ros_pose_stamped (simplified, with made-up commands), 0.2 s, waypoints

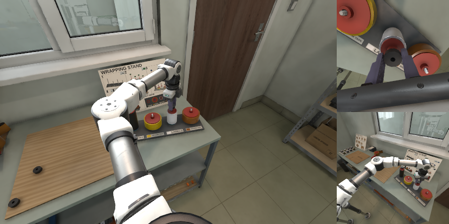R 861 118 143, 0 -2 -100, 96 -26 1, 31. Base. Camera 251 16 661, 72 15 -67, 20 -98 0
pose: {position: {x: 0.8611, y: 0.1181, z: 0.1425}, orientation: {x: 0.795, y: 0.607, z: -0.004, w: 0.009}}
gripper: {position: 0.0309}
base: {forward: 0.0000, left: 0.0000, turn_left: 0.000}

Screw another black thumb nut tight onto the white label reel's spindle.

pose: {position: {x: 0.8620, y: 0.1196, z: 0.1422}, orientation: {x: 0.980, y: 0.199, z: 0.003, w: 0.007}}
gripper: {position: 0.0251}
base: {forward: 0.0000, left: -0.0007, turn_left: 0.000}
